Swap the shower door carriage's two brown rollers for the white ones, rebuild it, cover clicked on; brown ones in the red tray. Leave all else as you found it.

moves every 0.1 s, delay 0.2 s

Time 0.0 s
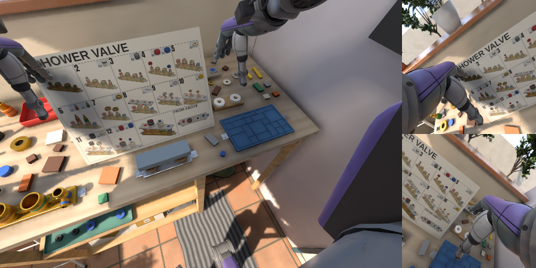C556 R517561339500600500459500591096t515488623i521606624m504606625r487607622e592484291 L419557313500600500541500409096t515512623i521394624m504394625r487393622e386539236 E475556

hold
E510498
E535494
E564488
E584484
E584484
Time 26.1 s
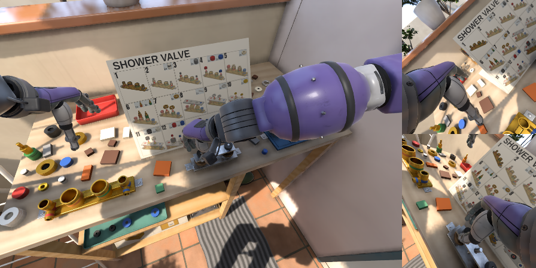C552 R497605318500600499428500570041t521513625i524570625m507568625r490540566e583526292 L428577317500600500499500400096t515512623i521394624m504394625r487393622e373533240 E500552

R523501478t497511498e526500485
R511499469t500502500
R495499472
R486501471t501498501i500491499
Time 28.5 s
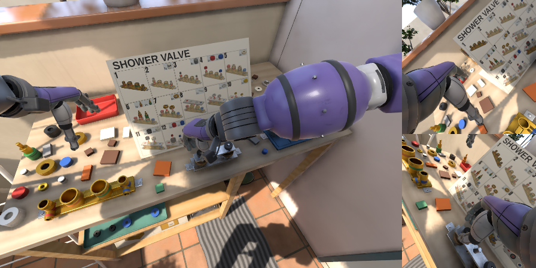C552 R497604318500600499428501570041t521513625i524570625m506568625r490540566e583525292 L428576317500600500499500400096t515512623i521394624m504394625r487393622e373533240 E500552

Rt496513499
R500500500t500503500
Rt501499500
hold
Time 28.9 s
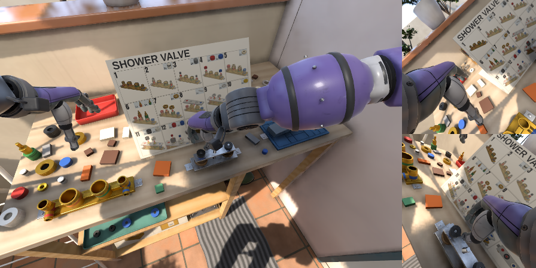C552 R498604323500600500428500570029t513526624i524570625m506570625r490540566e583524291 L428576317500600500499500400096t515512623i521394624m504394625r487393622e373533239 E500552

Rt501498500
R507501492
R520501476
R519501468
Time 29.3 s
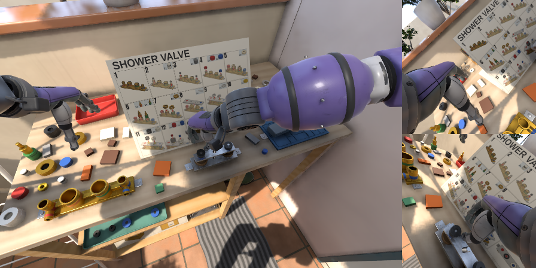C552 R501604320500600500428500570032t515524624i524570625m506570625r490540566e585524291 L428576317500600500499500400096t515512623i521394624m504394625r487393622e373533239 E500552

R503500471
R488501473e494505504
R484501469i500487499
R483502480i499485499
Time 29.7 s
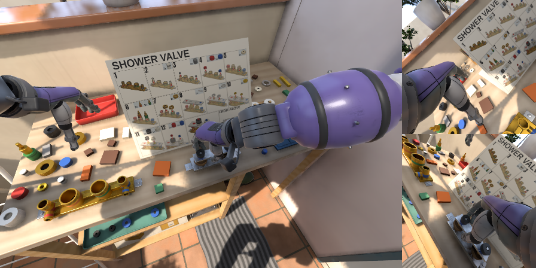C552 R502604311500600501429499571040t515523624i524581626m505576626r490540566e590527287 L428577317500600500499500400096t515512623i521394624m504394625r487393622e373533239 E500552

R482503509i500495499m501484497
R486501530i500501500m500488497
R496499531m500496499e490491505
R505499525m500501500e498489501
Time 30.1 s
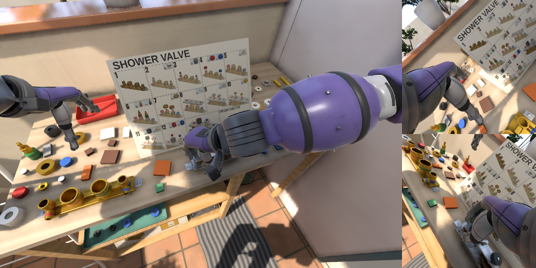C552 R495604313500600500428500570030t515523624i524568625m506569625r490540566e583528292 L428576317500600500499500400096t515512623i521394624m504394625r487393622e373533239 E500552

R510499525m500503501
R517500514t492510499
R524500490t493515498
R519500472t498506499
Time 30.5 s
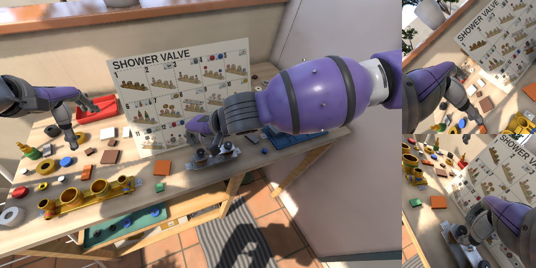C552 R499604321500600500428500570036t515519625i523570625m506570625r490540566e584525291 L428576317500600500499500400096t515512623i521394624m504394625r487393622e373533239 E500552

R502499470t501500500
R488501472
R484502470i501488499e490508506
R483502480i500485499e485502509
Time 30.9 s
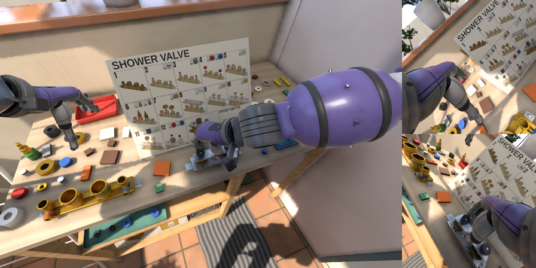C552 R502604311500600501429499571039t514524624i524581626m505576626r490540566e590528287 L428576317500600500499500400096t515512623i521394624m504394625r487393622e373533239 E500552

R482502508i500494499m501485497
R486501530i500499500m500488497
R495500530i500503500m500495499
R505500524m500500501
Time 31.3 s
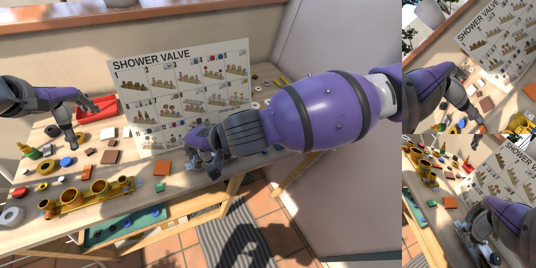C552 R495604313500600500428500570030t515524624i524567625m506569625r490540566e583528292 L428576317500600500499500400096t515512623i521394624m504394625r487393622e373533239 E500552

R511499525m500503501
R517499515t492510499
R523500490t493515499e522497487
R519501471t499505499
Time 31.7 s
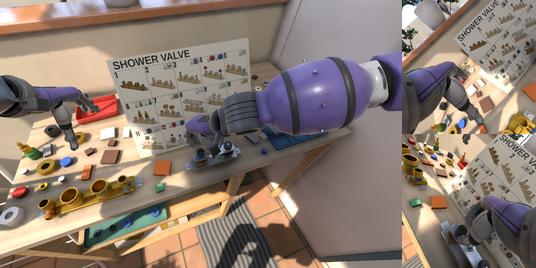C552 R499604321500600500428500570035t515520625i524570625m506570625r490540566e585526291 L428576317500600500499500400096t515512623i521394624m504394625r487393622e373533239 E500552

R503499470t501500500
R489500472
R484501470i501488499
R483502481i500485499m501494499
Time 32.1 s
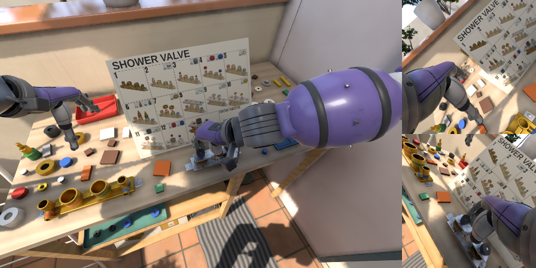C552 R501603309500600501429499571040t514524624i524578626m505581627r490540566e590527287 L428577317500600500499500400096t515512623i521394624m504394625r487393622e373533239 E500552

R482502509i500494499m501484497e479498512
R487501530i499500500m500490498e480491511
R496500530i500503500m500497499
R505500525m500501500
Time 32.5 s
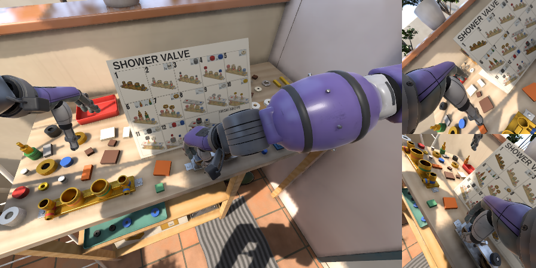C552 R495604313500600500428500570029t515524624i524568625m506568625r490540566e583527292 L428576317500600500499500400096t515512623i521394624m504394625r487393622e373533239 E500552

R510498526m500503501
R510499523t492509499
R506499516t490515498
Rt496511498
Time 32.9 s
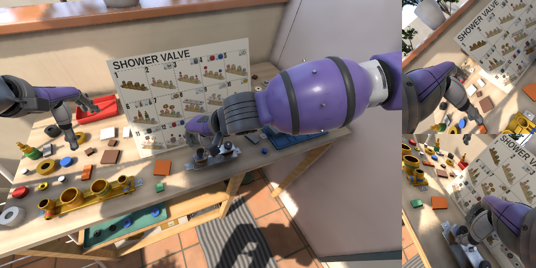C552 R498604322500600500429500570039t517517625i524570625m506570625r490540566e583525292 L428576317500600500499500400096t515512623i521394624m504394625r487393622e373533240 E500552

Rt500502500
R500500499t501498501
hold
hold
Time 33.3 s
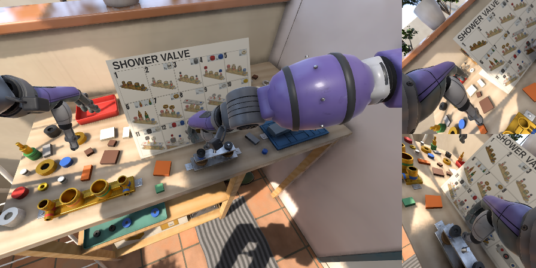C552 R499604323500600500428500570030t514525624i524570625m506570625r490540566e584525291 L428576317500600500499500400096t515512623i521394624m504394625r487393622e373533239 E500552

R500501500
hold
hold
hold
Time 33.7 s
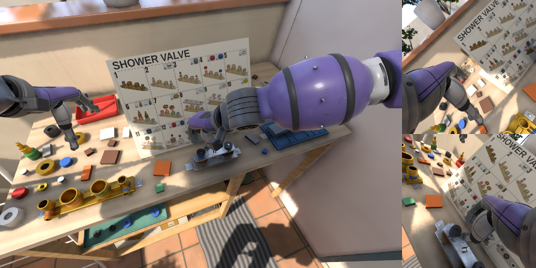C552 R499604323500600500428500570032t515523625i524570625m506570625r490540566e584525291 L428576317500600500499500400096t515512623i521394624m504394625r487393622e373533239 E500552

R513500484
R523500468
R512500467e518505489
R494500472e500505500
R485502471i500490499e490506506
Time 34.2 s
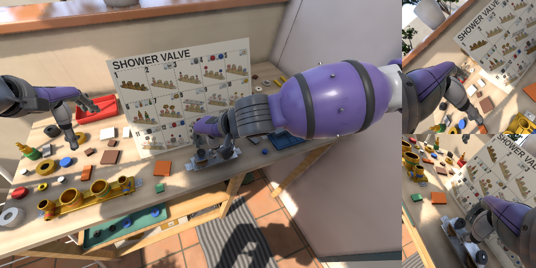C552 R504604315500600501429499570035t515523625i524576626m506570625r490540566e591527287 L428576317500600500499500400096t515512623i521394624m504394625r487393622e373533239 E500552

R483501472i500485499e489507507
R477501488i500482499e482503511
R471501507i499479498m506496499
R483501521i499490498m505490497
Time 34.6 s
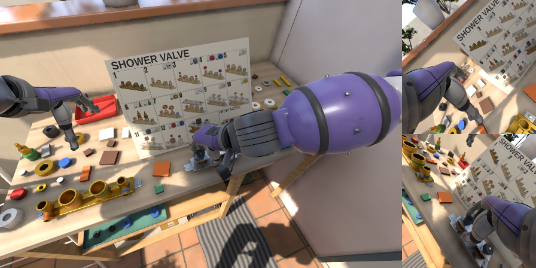C552 R501604309501600502432499573040t515523625i524581626m500575627r490540566e586528288 L428576317500600500499500400096t515512623i521394624m504394625r487393622e372533238 E500552

R500500527i500502500m501497499
R510500526i500506501m499500500
R514500524t494504499i501506501
R522500505t490508499m500501500
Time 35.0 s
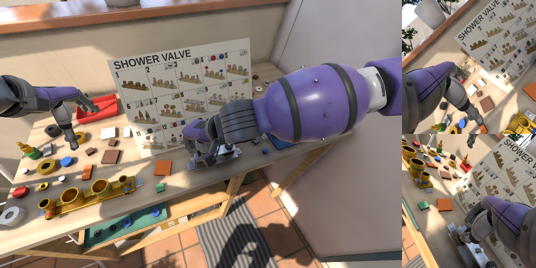C552 R496604317500600499428500570035t524518625i523566625m507569625r490540566e583527292 L428576317500600500499500400096t515512623i521394624m504394625r487393622e373533239 E500552

R526500483t487514498e527497484
R512500471t495506499
R494499473t498501500
R485501470t500499501i500492499
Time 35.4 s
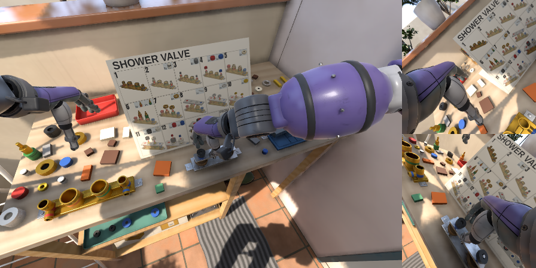C552 R504604315500600500429499570033t516524624i524575626m507570625r490540566e591526287 L428576317500600500499500400096t515512623i521394624m504394625r487393622e373533239 E500552

R484501471i500486498
R479501484i499483498m502498500
R480500503i499485498m504486498
R496498520i500499500m501487498
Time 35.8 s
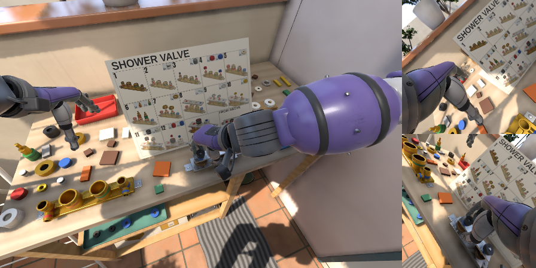C552 R499604307500600501430499571040t515524625i524573625m504585627r490540566e586530288 L428577317500600500499500400096t515512623i521394624m504394625r487393622e373533238 E500552

R508499519i500504501m501496500e502489499
R508500511m500501500e504493498
R503499503
hold
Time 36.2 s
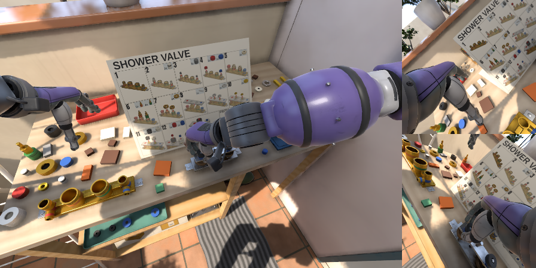C552 R499603314500600500428500570030t515524625i523569625m507568625r490540566e586526290 L428576317500600500499500400096t515512623i521394624m504394625r487393622e373533239 E500552

hold
Rt500499500
hold
hold
hold
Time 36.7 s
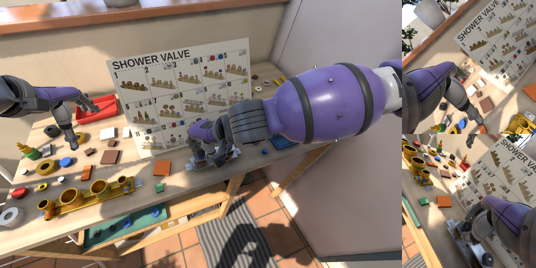C552 R499603314500600500428500570032t515523625i523570625m506570625r490540566e586527290 L428576317500600500499500400096t515512623i521394624m504394625r487393622e373533239 E500552

hold
Rt500506500i500495500m500495500
hold
Rt500506500i500495500m500495500
Rt500505500i500495500m500495500
Rt500500499i500495500m500495500
Rt500502500i500499500m500499500
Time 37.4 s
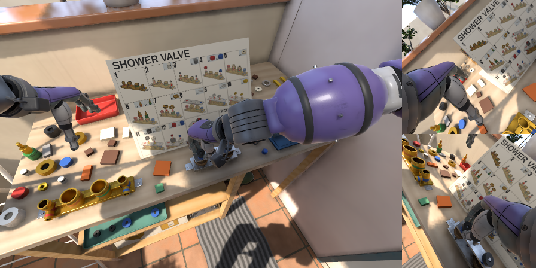C552 R499603314500600500428500570022t515528625i523565626m506565625r490540566e586527290 L428576317500600500499500400096t515512623i521394624m504394625r487393622e373533239 E500552

R500500500t501508498i500497499m500498499
Rt501514496i499495498m500496497r500500497
Rt501517495i499493498m500494497
Rr500500497
R500499500500496500500t502515496i499492498m500493498r500500497
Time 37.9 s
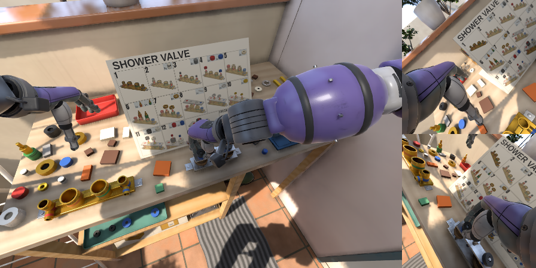C552 R499603314500600500428500570019t515530624i524564626m506564625r490540563e586527290 L428576317500600500499500400096t515512623i521394624m504394625r487393622e373533239 E500552

R500499500500489500500
R499499500500483500500r500500497
R499499500500481500500
R499498499500481500500r500501497
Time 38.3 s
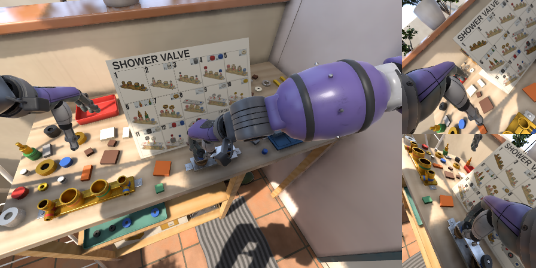C552 R499603314500600500419500559018t517530624i524563626m506563625r490540560e586524289 L428576317500600500499500400096t515512623i521394624m504394625r487393622e373533239 E500552

R500498499500482500500e493481502
R499498499500486500500t497515496r500501498e493487502
R499498499500493500500
Rt494514495m500496498r500501499
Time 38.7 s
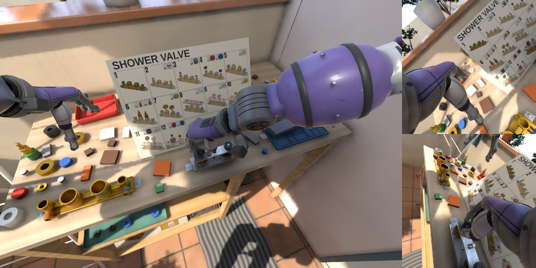C552 R499603314500600500407500537017t520531625i524564626m506562625r490541557e584517290 L428576317500600500499500400096t515512623i521394624m504394625r487393622e373533239 E500552

hold
R500500500
R500496500t501514496m500493497r500501499
R500488500
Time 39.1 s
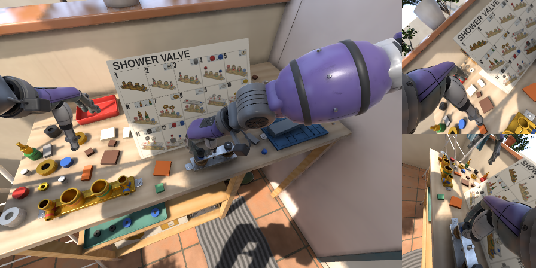C552 R499603314500600500406500535018t514531624i524563626m506564625r490542556e584516290 L428577317500600500499500400096t515512623i521394624m504394625r487393622e373533239 E500552

R507484504500503500500
R519484509500508500500e521497487
R532489514499512500500e530507482
R541494519499515500500e533507478
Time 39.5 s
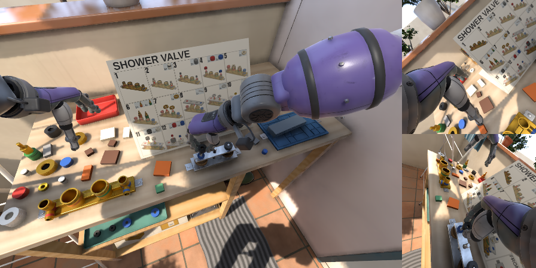C552 R503597316500600500408500540018t514531624i524563626m506564625r490543556e588513287 L428577317500600500499500400096t515512623i521394624m504394625r487393622e373533239 E500552

R545498522500516500500e528502478
R546500522500517500500e528507477
R547500522500517500500e526512475
R547501521500517499500t502514496e522509478
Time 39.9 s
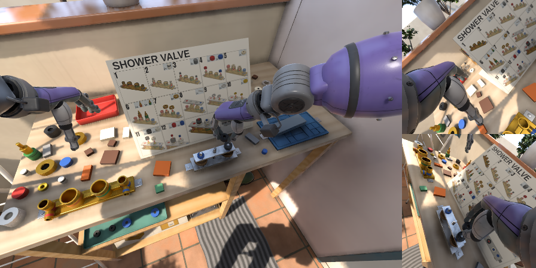C552 R522595324500600500421500561018t514531624i524563626m506564625r490543556e601516277 L428577317500600500499500400096t515512623i521394624m504394625r487393622e373533239 E500552

R547500522500517499500e517503481
R546500521500516500500
R547500522500517500500
R546501521500517499500
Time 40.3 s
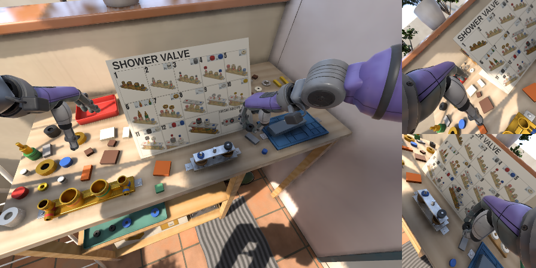C552 R542595334499600499438500579018t515531624i524563626m506564625r490543556e609519268 L428576317500600500499500400096t515512623i521394624m504394625r487393622e373533239 E500552

R544505521500516499500
R542513520501516500500e503504496
R532519515501514500500e501506499
R516523507500509500500e498509504
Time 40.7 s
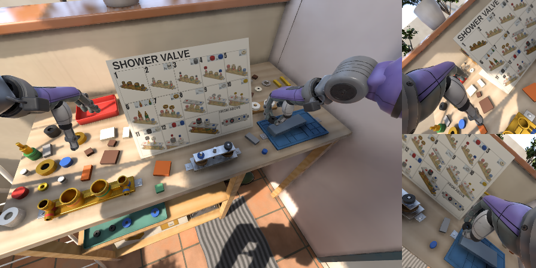C552 R563599343499600500462500593018t515531624i524563626m506564625r490543556e612521264 L428577317500600500499500400096t515512623i521394624m504394625r487393622e373533239 E500552

R505524502500505499500
R500521501
R500515501
R500507500t503514496
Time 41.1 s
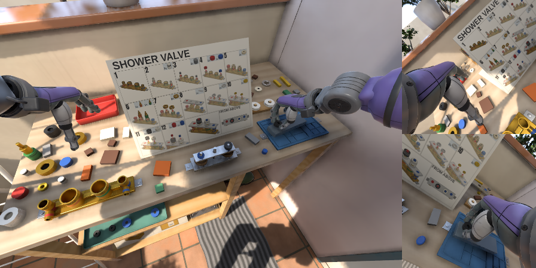C552 R566608344500600500468501595018t515531624i524563626m506564625r490543556e611525266 L428576317500600500499500400096t515512623i521394624m504394625r487393622e373533239 E500552

hold
hold
hold
Rt500507498i499496499m500497499
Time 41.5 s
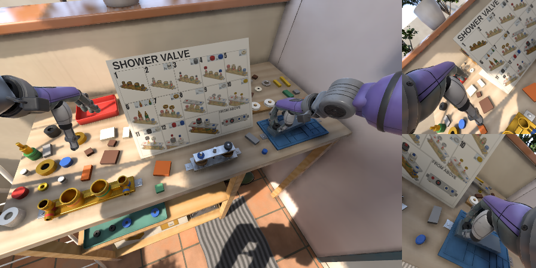C552 R566609344500600500468500595018t516530624i524563626m506563625r490543556e611526267 L428576317500600500499500400096t515512623i521394624m504394625r487393622e373533239 E500552

Rt499500500i500499500m500501500
Rt500499500i500501500e502505497
R500499500t500499500i500502500m500502500
R500490500t500498500i500503500m500502500
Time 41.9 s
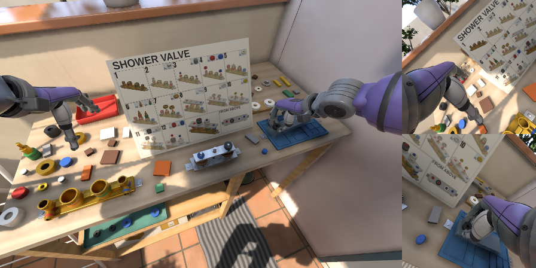C552 R566609344500600500468500595020t516528625i524563626m506564625r490543556e611527266 L428576317500600500499500400096t515512623i521394624m504394625r487393622e373533239 E500552

R498479500500502500500t500498500i500503500m500503500
R491472495500510500500t500494500i500508500m500507500r500499504
R482473490500518500500i500506500m500505500r500499505
R470480485500524500500r500499505
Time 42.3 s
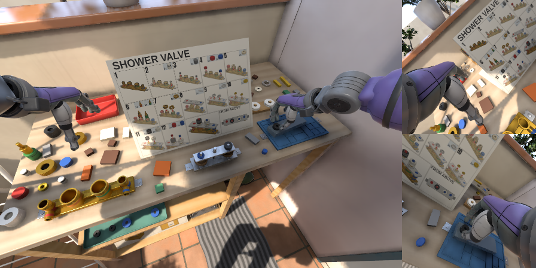C552 R564602343500600500474500597027t516526625i524568626m506568625r490543556e612525264 L428577317500600500499500400096t515512623i521394624m504394625r487393622e373533239 E500552

R459489480500528500500t499498500r500499505
R455496477500529500500r500499505e474500533
R454499477500529500500r500499504e466500539
R455500477500529500500r500499503e458502542
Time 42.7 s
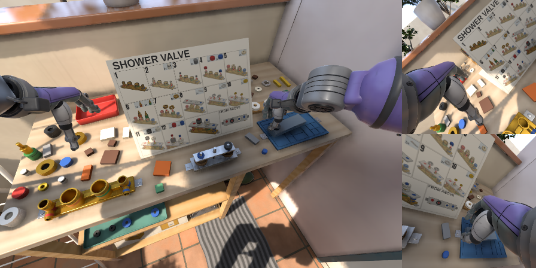C552 R549596335500600500513500599035t515522625i524572626m506571625r490541563e607525272 L428576317500600500499500400096t515512623i521394624m504394625r487393622e373533239 E500552

R454501476499529500500e451505542
R454503476499528499500e442504541
R457505478499526499500e442508534
R470511484499520499500e458515521
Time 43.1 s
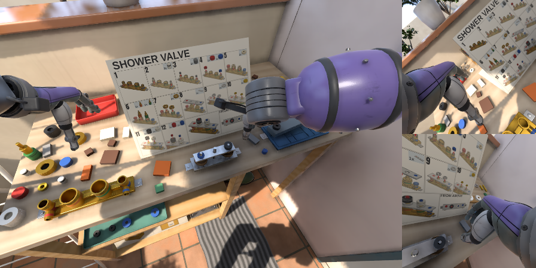C552 R529596326499600501554500584035t515522625i524572626m506571625r490540566e587526289 L428576317500600500499500400096t515512623i521394624m504394625r487393622e373533239 E500552

R482517490499513500500e473516511
R493519496500506500500e485512505
R498518499500502500500
R499511499
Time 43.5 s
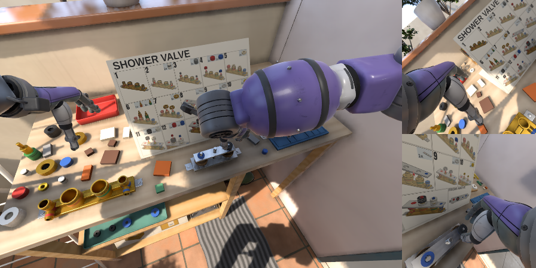C552 R520602321500600501570500571035t515522625i524572626m506571625r490540566e574532296 L428577317500600500499500400096t515512623i521394624m504394625r487393622e373533239 E500552

hold
R500501500
hold
hold
